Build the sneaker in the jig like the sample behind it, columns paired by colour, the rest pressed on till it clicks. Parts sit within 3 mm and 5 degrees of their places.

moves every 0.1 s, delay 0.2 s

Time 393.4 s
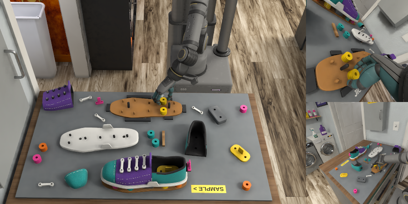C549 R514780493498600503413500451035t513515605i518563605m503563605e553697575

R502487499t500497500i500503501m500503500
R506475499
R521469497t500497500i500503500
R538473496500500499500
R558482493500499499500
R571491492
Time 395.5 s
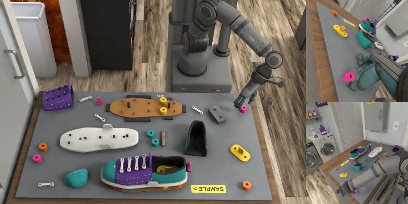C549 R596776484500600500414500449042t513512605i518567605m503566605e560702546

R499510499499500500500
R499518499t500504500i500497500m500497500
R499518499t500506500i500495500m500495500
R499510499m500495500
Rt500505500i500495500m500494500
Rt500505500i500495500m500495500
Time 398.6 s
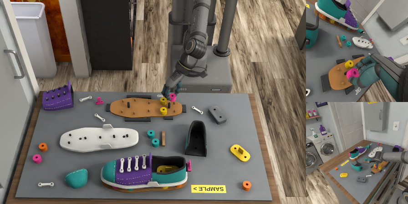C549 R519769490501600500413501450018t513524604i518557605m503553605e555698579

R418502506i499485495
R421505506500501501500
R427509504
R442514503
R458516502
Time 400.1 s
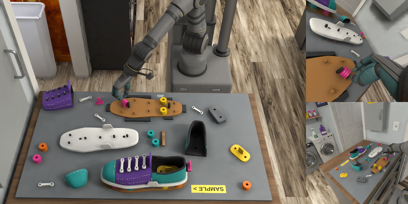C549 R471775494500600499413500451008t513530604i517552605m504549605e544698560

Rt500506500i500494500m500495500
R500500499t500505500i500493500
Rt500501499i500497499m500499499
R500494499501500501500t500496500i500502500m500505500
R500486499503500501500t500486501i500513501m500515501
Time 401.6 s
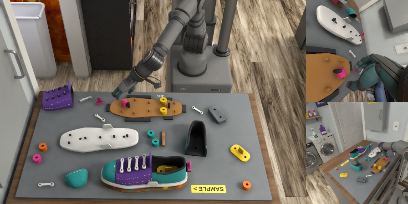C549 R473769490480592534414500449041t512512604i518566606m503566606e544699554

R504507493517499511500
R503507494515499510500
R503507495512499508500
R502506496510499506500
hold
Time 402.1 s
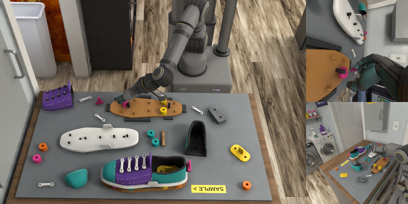C549 R474771488465576554415500447041t512512604i518566606m503566606e544702544

R500502499503500502500
hold
R500500500
hold
hold
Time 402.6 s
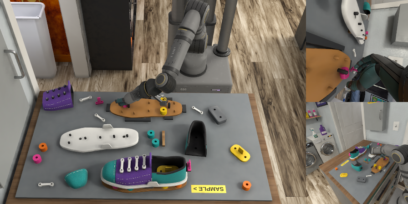C549 R475772487462571560416500446041t512512604i518566606m503566606e544704540

hold
hold
R499500500
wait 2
R500509501
R500517501
R500523500500501499500
R499521500t500503500i500497500m500497500
R499514499t500506500i500495500m500495500
Ri500495500m500495500
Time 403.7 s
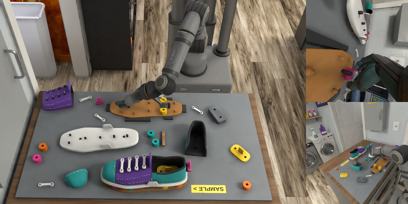C549 R475777488462571560415500447041t512512604i518566606m503566606e544705538

R500502500i500494500m500495500
Rt500504500i500494500m500495500
Ri500494500m500494500
Rt500504500i500494500m500494500
Rt500504500i500494500m500494500
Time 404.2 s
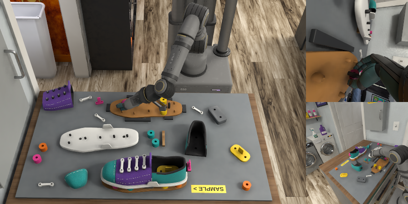C549 R475780488463571560415500447029t512518604i518559606m504560606e544706536

Rt500499500i500498500m500497500
Rt501507498i500495498m500498498
Rt501516496i500490497m500496498
Rt502522493i500487495m500494497
R500498500t501518495i499490496m500495498
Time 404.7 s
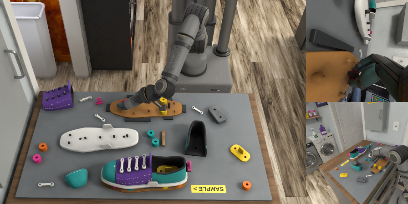C549 R475780488463571560415500447023t513519605i518554606m503554606e544706536

R500488499t501514496i499491497m500496498
R500477499t501513497i499492498
R499469499496497497500
R499469499491495494500
R497474499485492490500
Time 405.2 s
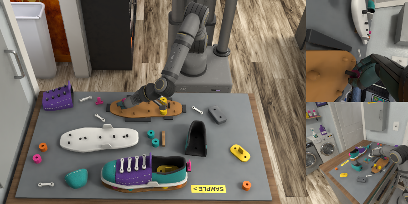C549 R475777488463571560415500447020t513521604i518554605m503555605e544705538

R497481499482490486500
R496487498480488484500
R496491498479487483500
R496494498479487482500
R496497498480488481500t501514496i499491497
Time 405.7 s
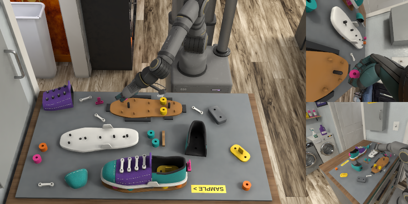C549 R474768487469586541422501438020t513521604i518554605m503555605e544700550

R495498498481488480500
R494499497482488480500t501513497m501496499
R494499497482488479500t501515496i500490497m501495499
R494500496483487479500t501513497i500492497m501496499
R495501496483487478500
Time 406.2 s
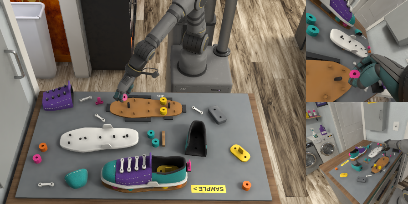C549 R473767485490599510435502424020t513521604i517553605m503555605e543698558

R495503495484487477500
R495504495485487476500t501514496i499491497
R494505494485487476500t501513497i499492498
R494507494486487476500t501515496i499491497m500495498
R494511495487487475500t501517495i500489496m500494498
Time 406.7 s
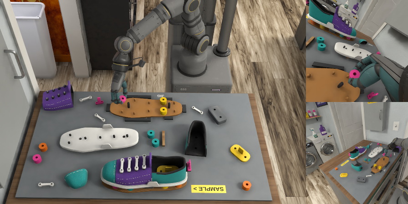C549 R472768483522597489450502414020t513521604i518553605m504555605e534701554

R495515495489488476500t501519494i500488496
R496518496491488477500
R497516496493491481500
R498513497495493485500t501512497i499493498m500495499
R498508498497496491500
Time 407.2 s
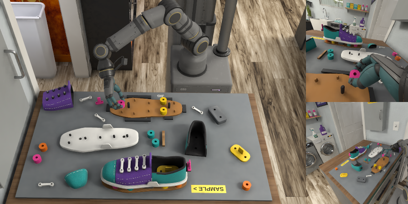C549 R471772481557580480467500406019t513522604i518553605m504555605e517711547

Rm500495498
hold
hold
hold
hold
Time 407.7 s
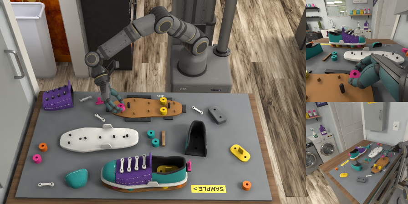C549 R470775480568570481473500404020t513522604i518553605m503555605e510717545

R502500499502500503500
R503500498503500507500
R504500497504500510500
R504501497504500511500
R503505498503500508500
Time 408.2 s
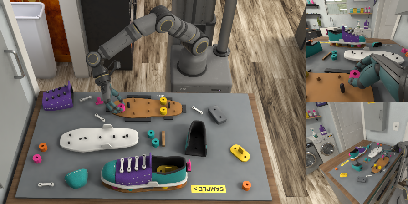C549 R471775480565574482473501404020t513522604i518553605m503555605e511716545

R502509499
R500511500
R500510500t500510498i499494498m500497499
R500507500t500503500i500498500m500499500
Rt500499500i500501500m500501500
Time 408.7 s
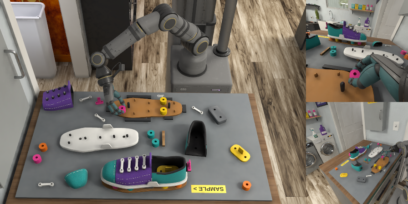C549 R471778479559580484473501404020t513522604i518553605m503555605e514714545

Rt500499500i500501500m500501500
Rt500498500i500502500m500502500
Rt500498500i500502500m500503500
Rt500495500i500508500m500507500
Ri500507500m500508500
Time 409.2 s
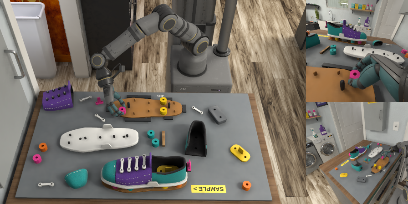C549 R471780479559580484473501404024t512519604i518556605m503557605e513714545

Rt500497500m500507500
Rt500499500m500502500
hold
hold
R501488499t500498500i500503500m500502500
R503476496500500501500t500497500i500504500
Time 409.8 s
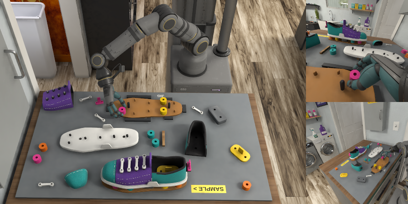C549 R471780479559580484473501404036t512515604i518563605m503564605e514714545

R510469489501500505500
R520471479503501510500
R533478464505501517500
R545485452506502522500
R552496444507502526500
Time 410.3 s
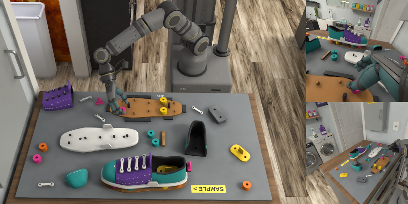C549 R475771475553584486472501404041t512512604i518566605m503566605e518711546

R555506442508502527500
R554514442508502527500
R552517445507502526500
R544516453505502522500
R534514464503501517500
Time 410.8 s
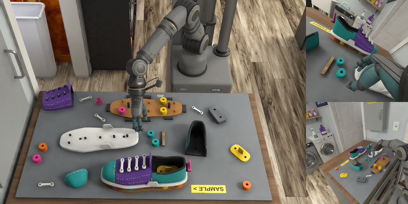C549 R495772453519598495469502405041t512512604i518567605m503566605e534705543

R520509478502500510500
R509505490501500505500
hold
hold
hold
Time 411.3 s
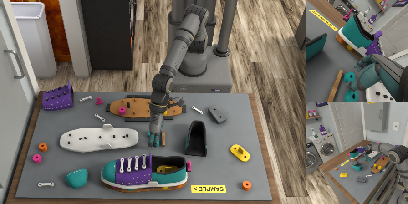C549 R506777441500600500468500405041t512512604i518567605m503566605e543707535

R499509500
R499518501t500504500i500497500m500497500
R499518501t500506500i500495500m500495500
hold
R499503500t500505500i500495500m500495500
Rt500504500i500495500m500495500
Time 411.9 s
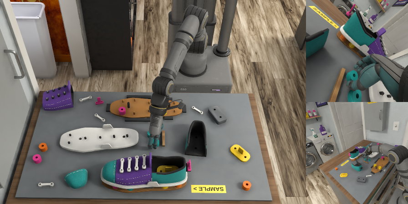C549 R505781441500600500468500405037t512515604i518564605m503564605e543708534

Rt500504500i500495500m500495500
Rt500504500i500495500m500495500
Rt500504500i500495500m500495500
Rt500499500i500499500m500495500
Rt501505499i500497499m500499499
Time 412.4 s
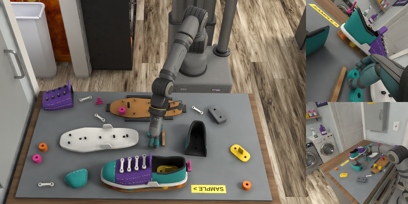C549 R505782441500600499468499405024t512521605i518557605m503557605e542708534

Rt501513496i499493497m500498498
Rt502521493i499488496m501496498
R500498500t502521493i499488496m501494498
R499488501t501519494i499487496
R497478505t500512497i500491498m500495498
